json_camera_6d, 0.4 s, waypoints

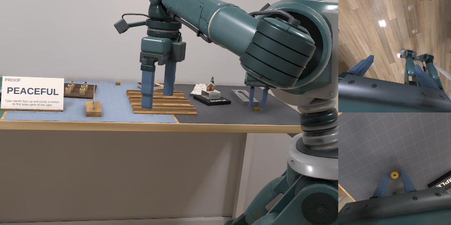R 340 -33 1663, -8 96 28, -100 -7 -2, 36. L -22 -35 879, -8 95 29, 34 -24 91, 110. Base. Camera 1264, 8 -95 -29
{"right": {"position": [0.340, -0.033, 1.663], "rotation": [-0.002, 0.282, -0.959, -0.997, -0.074, -0.019], "gripper": 0.036}, "left": {"position": [-0.022, -0.035, 0.879], "rotation": [-0.938, -0.170, 0.301, 0.336, -0.244, 0.910], "gripper": 0.110}, "base": [0.000, 0.000, 0.000]}

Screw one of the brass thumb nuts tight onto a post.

{"right": {"position": [0.340, -0.023, 1.666], "rotation": [-0.002, 0.283, -0.959, -0.997, -0.073, -0.020], "gripper": 0.036}, "left": {"position": [-0.022, -0.035, 0.879], "rotation": [-0.938, -0.170, 0.301, 0.336, -0.244, 0.910], "gripper": 0.110}, "base": [0.000, 0.000, 0.000]}
